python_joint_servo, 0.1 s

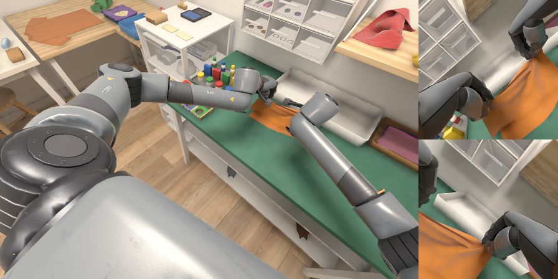R joints 45 22 -54 79 0 -68 73, 709 -47 94, 26 -4 -96, 95 -14 26, 0, tips 16 47 120, 24 52 124, 6 55 125, -13 49 121. L joints 54 52 -73 92 22 -38 67, 700 125 92, 24 -6 -97, -94 25 -25, 0, tips 18 -47 119, 25 -60 124, 6 -58 123, -13 -54 121. Torso joints 586. Base. Camera 111 38 609, 48 29 -83, 52 -85 0
right.servo_j([0.793, 0.391, -0.947, 1.375, 0.006, -1.179, 1.271])
right.gripper.move(0.000)
right.move_thumb(0.016, 0.047, 0.120)
right.move_index(0.024, 0.052, 0.124)
right.move_middle(0.006, 0.055, 0.125)
right.move_ring(-0.013, 0.049, 0.121)
left.servo_j([0.942, 0.911, -1.276, 1.602, 0.387, -0.665, 1.175])
left.gripper.move(0.000)
left.move_thumb(0.018, -0.047, 0.119)
left.move_index(0.025, -0.060, 0.124)
left.move_middle(0.006, -0.058, 0.123)
left.move_ring(-0.013, -0.054, 0.121)
torso.move(0.586)
base.move(0.000, 0.000, 0.000)

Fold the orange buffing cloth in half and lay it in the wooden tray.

right.servo_j([0.738, 0.484, -0.929, 1.475, -0.046, -1.135, 1.272])
right.move_thumb(0.022, 0.072, 0.106)
right.move_index(0.023, 0.036, 0.115)
right.move_middle(0.006, 0.043, 0.119)
right.move_ring(-0.013, 0.048, 0.121)
left.servo_j([0.913, 0.866, -1.250, 1.634, 0.235, -0.723, 1.288])
left.move_thumb(0.022, -0.070, 0.106)
left.move_index(0.023, -0.039, 0.115)
left.move_middle(0.006, -0.049, 0.119)
torso.move(0.587)
